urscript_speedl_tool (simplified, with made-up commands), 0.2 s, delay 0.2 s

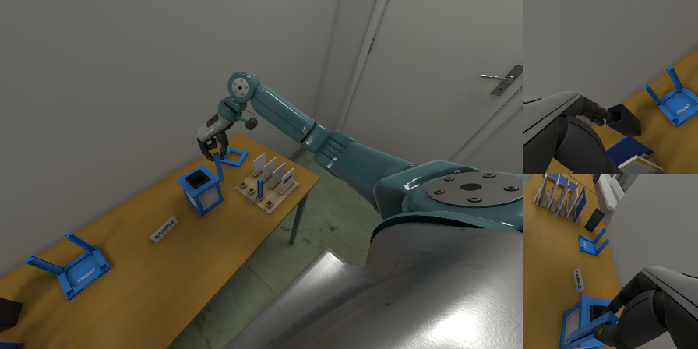R -139 386 432, 0 100 0, -98 0 -19, 4, tips 15 32 124, 16 58 126, 7 44 63. L -530 382 -19, 0 100 0, 84 0 -54, 96, tips 15 12 123, 21 -106 124, 4 -106 125. Base. Head -39 47. Camera 655, 0 73 68, 100 0 0

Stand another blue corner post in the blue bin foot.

right: speedl(in_tool([0.000, 0.000, 0.000, 0.00, 0.00, 0.00]), a=5)
right: rq_move(255)
right: set_thumb([0.000, 0.000, 0.000])
right: set_index([0.000, 0.000, 0.000])
right: set_middle([0.000, 0.000, 0.000])
left: speedl(in_tool([0.000, 0.000, 0.000, 0.00, 0.00, 0.00]), a=5)
left: rq_move(0)
left: set_thumb([0.000, 0.000, 0.000])
left: set_index([0.000, 0.000, 0.000])
left: set_middle([0.000, 0.000, 0.000])
set_base([0.005, 0.012, 0.07])
set_head([0.00, 0.00])
